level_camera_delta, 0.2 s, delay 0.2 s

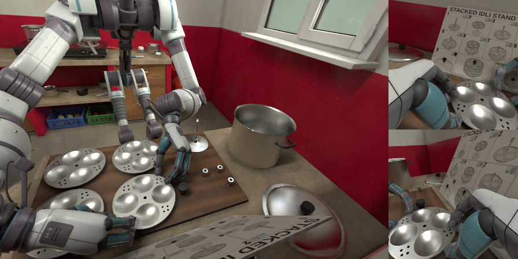R -146 443 217, 30 81 51, 92 -12 -37, 32, tips 20 31 154, 34 83 155, 9 83 154. L -57 445 371, -32 73 -60, -80 13 58, 31, tips 21 -32 153, 34 -83 155, 9 -83 154. Base. Camera 480, 5 58 81, 100 -8 0

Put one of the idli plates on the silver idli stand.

R506476506501500501497t508504499i500500500m501500501 L496475496500501501501t501500501i500500500m500499501 B500500500
